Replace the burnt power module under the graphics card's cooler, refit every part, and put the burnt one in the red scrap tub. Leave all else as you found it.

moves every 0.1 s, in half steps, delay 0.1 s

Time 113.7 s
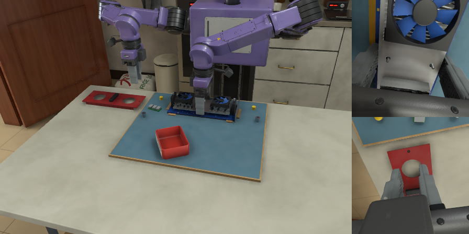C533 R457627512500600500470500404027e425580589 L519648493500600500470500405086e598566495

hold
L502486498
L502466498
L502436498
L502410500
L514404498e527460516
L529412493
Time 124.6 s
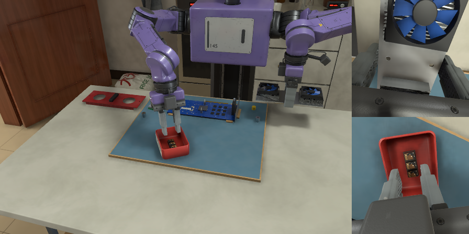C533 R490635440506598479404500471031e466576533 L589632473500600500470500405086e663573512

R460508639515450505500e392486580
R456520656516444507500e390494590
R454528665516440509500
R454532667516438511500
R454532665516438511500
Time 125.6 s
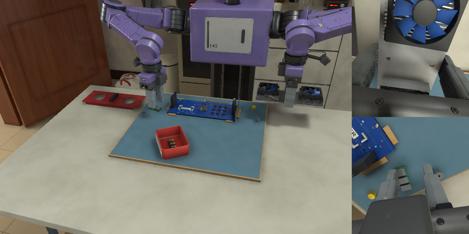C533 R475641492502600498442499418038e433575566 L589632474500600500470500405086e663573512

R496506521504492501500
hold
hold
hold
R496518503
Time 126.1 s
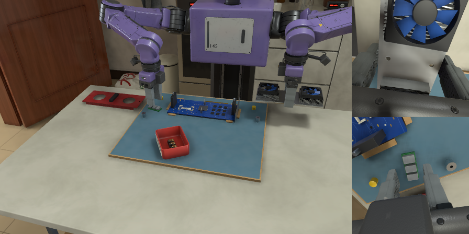C533 R474642498500600500449500414038e431576569 L589632474500600500470500405086e663573512

R494534503
R494546503
R496544503
R498530500
hold
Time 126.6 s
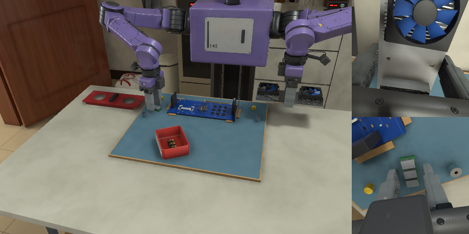C533 R473648498500600500449501414038e431578569 L589632473500600500470500405086e663573512

hold
hold
hold
R500500502498500500462
hold
hold
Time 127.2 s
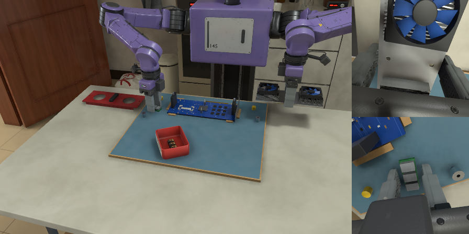C533 R473650498500600500449500414021e431579569 L589632474500600500470500405086e663573512

R498500500
hold
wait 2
R500482500
R504460499
R518428499500496500500
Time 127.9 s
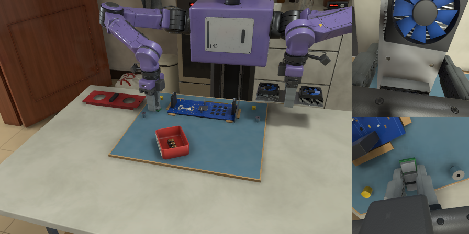C533 R473650498500600500449500414021e430579569 L589632474500600500470500405086e663573512

R534404498502492500500e517460491
R554392495502486500500e525450481
R570396494502484500500e531452470
R580418492500482500500
R586446491500482500500
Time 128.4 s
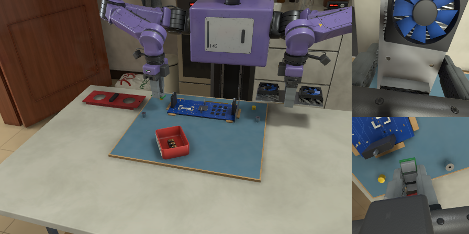C533 R479634497500600500453500412021e433572567 L589632474500600500470500405086e663573512

R582482492500482500500
R578514492500482500500
R574552493500482500500e527514448
R568576494500484500500e523528447
R556582494500486500500
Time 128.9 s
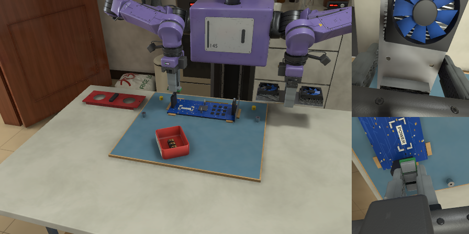C533 R494630496500600500464500407021e440567559 L589632474500600500470500405086e663573512

R544570496498490498500
R526546497
R514524500
hold
hold
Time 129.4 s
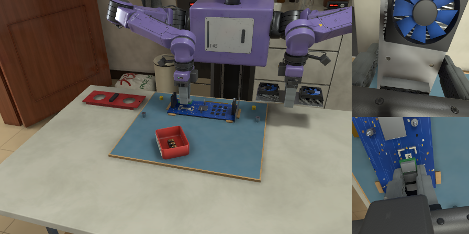C533 R502642495500600500470500405021e443572552 L589632473500600500470500405086e663573512

hold
hold
R500514500
R500530500
R500538500
R500536500
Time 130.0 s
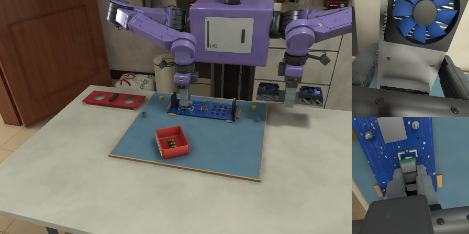C533 R503644494500600500470500405021e443573552 L589632474500600500470500405086e663573512

R500524502
R500514502
hold
hold
hold
R500500500502500500512 L500482500
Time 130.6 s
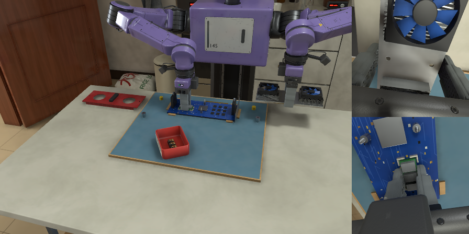C533 R503648495500600499470500405021e443574551 L589632474500600500470500405086e663573512

L496468501
L479458506
L455460512
L425472521e450464472
R500498502 L399484528
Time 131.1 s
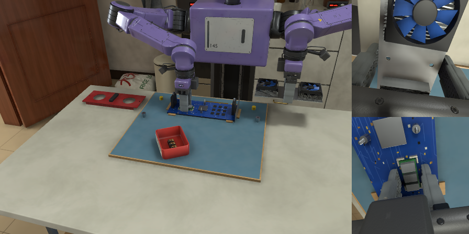C533 R503648494500600500470500405033e443574551 L587627474500600500470500405086e662570512

R500482500 L380496533
R498462500e497488509 L370504537
R487432498e497476517 L365508538
R475412494498500500494e492470526 L365512538
R460410491e489470530 L363514539
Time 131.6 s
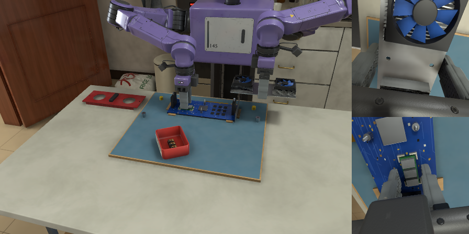C533 R503644494500600500470500405033e443573551 L566626480501600500470500405086e645562504

R447420487e487476531 L363514538
R434446485e483490529 L363514538
R422470481e479504528 L363514539
R405496478e472520527 L365514538
R388518473e470532526 L367512538
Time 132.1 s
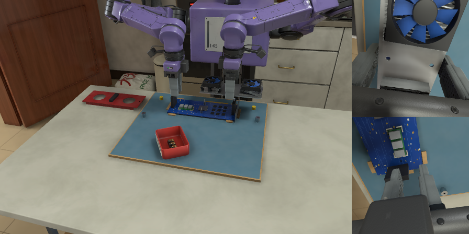C533 R493631492500600500470500405027e440569557 L540629486501600500470500405086e622558498

R373538470e468540526 L386510532
R367550469500500502500e471544521 L411508526
R386548473 L444504516
R413538481
R447524489
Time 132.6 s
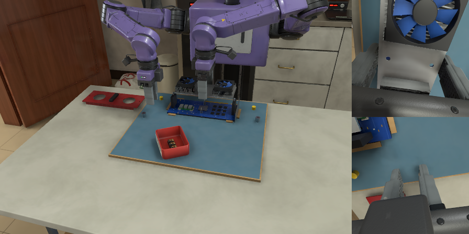C533 R470637487501600500470500405027e435576562 L520631492501600500470500405086e602559499

hold
hold
hold
hold
hold
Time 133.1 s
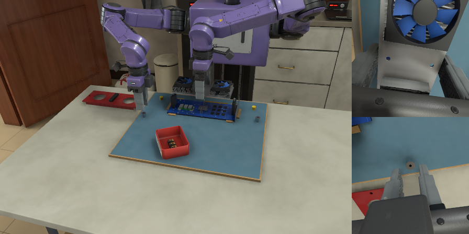C533 R464640485500600500470500405027e433578563 L519631493500600500470500405086e601559499

hold
hold
R502498500
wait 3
R502518500500498500500 L500514502
R502538500 L500534502500498500500
R502552500 L500560502e494528487
R500550500 L500572502e493534483
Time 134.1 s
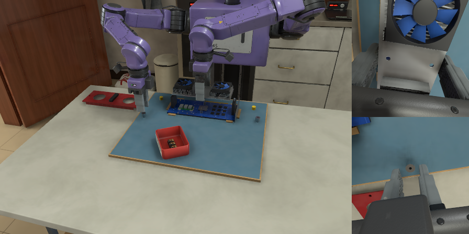C533 R464643485500600500471500404027e433579563 L519634493500600500470500405086e600559498

R500536500 L500568502
R500520502500500500473 L500554502
L502540502
R500500502 L502530502
L500520502
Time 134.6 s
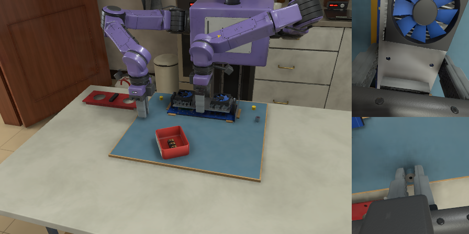C533 R464648485500600500471500404015e433581562 L519646493500600500471500404086e599565496

hold
L500502500
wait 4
R500502500
hold
hold
R498502500 L500502500500500500510
hold
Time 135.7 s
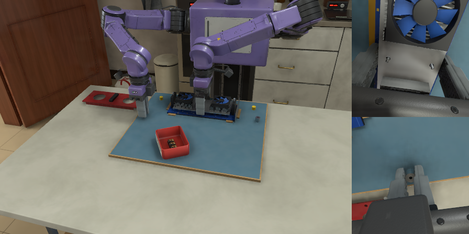C533 R464648485500600500471500404015e433581562 L519648493500600500471500404086e598566495

hold
hold
R498500500 L500496500
R500486500 L500480500
R502470500500496500500 L500458500
R512456500500482500500e504492497 L504432499
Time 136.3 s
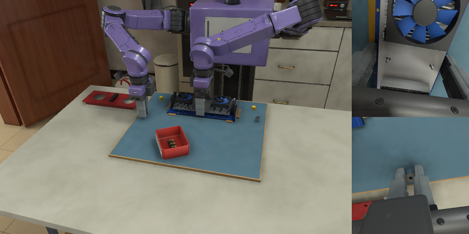C533 R464648485500600500471500404015e433581562 L519647493500600500471500404094e598566496

R527448501500464500500 L509414496500500500460
R547452502500438500500 L526410487500500500460e539466511
R563456501500416500500 L543418478500500500460e554472507
R579462500502396500500 L567438466500500500469
R589466500502382500500 L590456456
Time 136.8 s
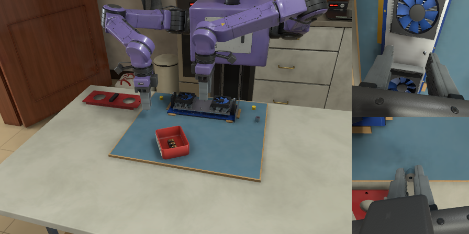C533 R469640485500600500496500400015e434579561 L521633491500600500471500404049e603560498

R596468501502374500500e524506461 L612470444
R596470503500370498500e524510461 L627482437
R596470503500370498500e527512459 L625498437
R596470501500370498500e531512456 L616518443
R596472501500370500500e534514453 L614546443
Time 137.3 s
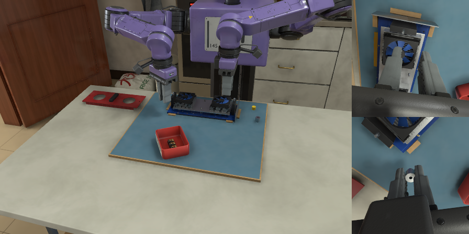C533 R486633485500600501568500427015e439580554 L541627481499600500471499404027e623559498

R596474501500372500500e538518451 L614568443
R590482502500378500500 L601574450
R586490501500386498500 L579564462
R582508502500388498500 L547540478
R580522502500390498500e539544457 L523522490
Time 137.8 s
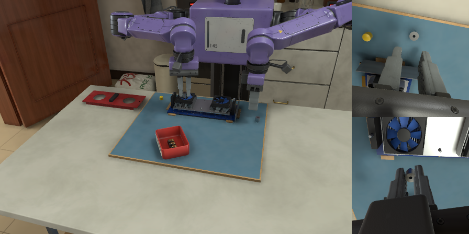C533 R504629486499600500600501500015e446582545 L561637471500600500471500404027e639567499

R567530502500406498500 L508508497
R553528503500428500500 L502502500500500500500
R533520500500456500500 L502500500
hold
hold
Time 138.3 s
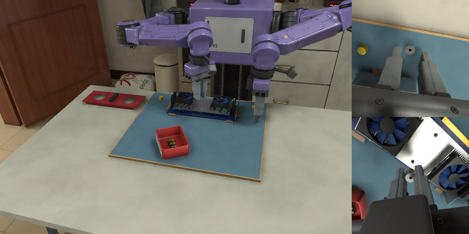C533 R516633486500600500584500555015e452589539 L564640470500600500471500404027e641568499

hold
hold
hold
R500514500 L500520500
R500526500 L500540500e498522490
R500538500 L500554500e498528488
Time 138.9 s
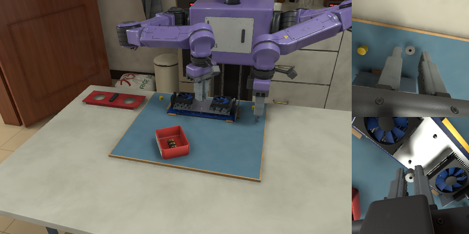C533 R517635486500600500581500558015e452590538 L564641470500600500471500404027e641568499

R500540500 L502552498
R500536500 L502536498
R500530502
R498520502
L500502502
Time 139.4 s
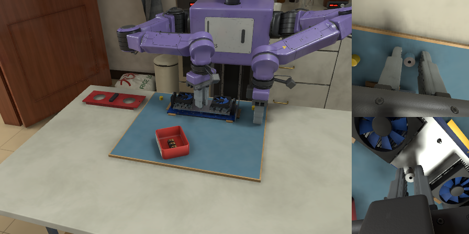C533 R517641486500600500581500558015e452594538 L564649470500600500471500404027e641572497

hold
L500500502500500500473
hold
hold
hold
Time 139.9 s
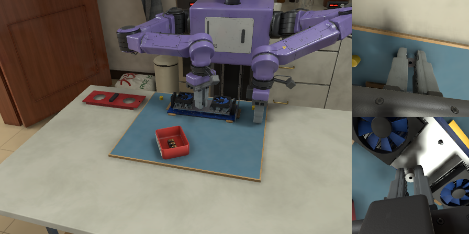C533 R516642486500600500581500558014e452595538 L564649470500600500471500404014e641572497

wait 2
R500502502500546500500e500492500
R500502502500592500500
R500502502500632500500
R500502502500650500500e504450501
R500502502502658500500
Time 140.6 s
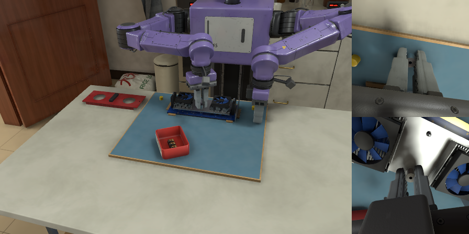C533 R516642486500600500598500519014e451592539 L564649470500600500471500404014e641572497

R500502502502660500500e505448505
R500502502502662500500
R500502502500660500500e507448507
R500502502500660500500
R500502500500660500500e513450506
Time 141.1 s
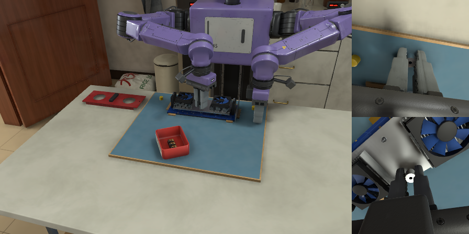C533 R517642486500600500567500425014e452581540 L564649470500600500471500404014e641572497

R500502500502660500500
R500502502502660502500e519446507
R500502502502660502500
R500502502500660502500e526446508
R500502502500660500500
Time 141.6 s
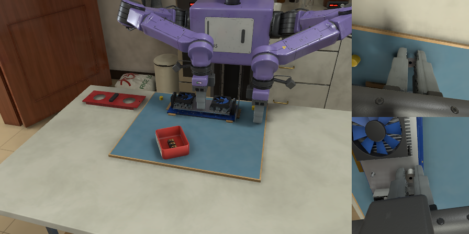C533 R517642486500600500470500405014e455571541 L564649470500600500471500404014e641572497

R500502502500660500500e530446509
R500502502500660500500
R500502502502660500500e538444509
R500502502502660500500
R500502502502660500500e547446512
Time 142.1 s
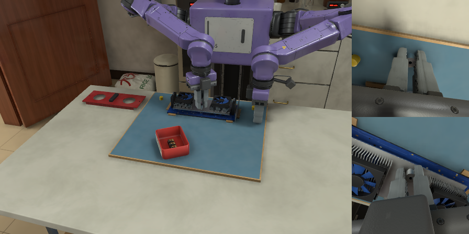C533 R516642486500600500403500478014e461560543 L564649470500600500471500404014e641572497

R500502502500660500500
R500502502500660502500e557448514 L500500500
R500502502500660502500
R500502502500652500500
R500502502500614500500
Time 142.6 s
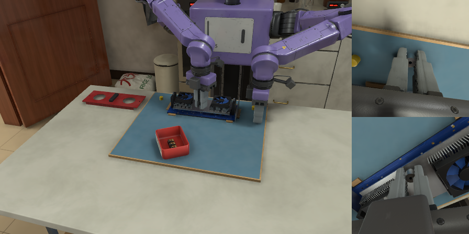C533 R516642486500600500431500572014e471550545 L564649470500600500471500404014e641572497

hold
hold
hold
hold
hold
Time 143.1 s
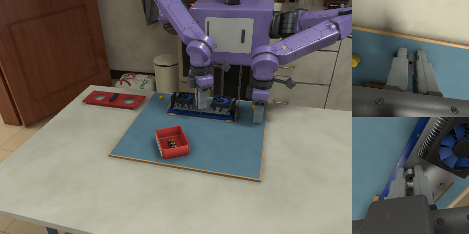C533 R516642486500600500465500594014e478545547 L564649470500600500471500404014e641572497

R500502502500500500510
R500502502500500500507
Re495504497
hold
R502500500500490500500
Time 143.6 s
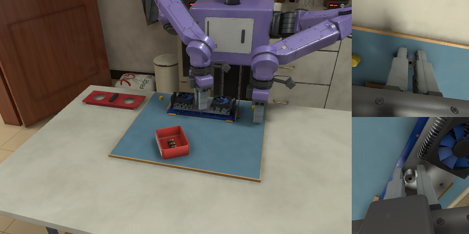C533 R516643486500600500465500594021e478545547 L564649470500600500471500404014e641572497

R500500500500450500500
R500500500500404500500e457530489
R500500500500366500500
R500500500500346500500e436554483
R500500500500338500500
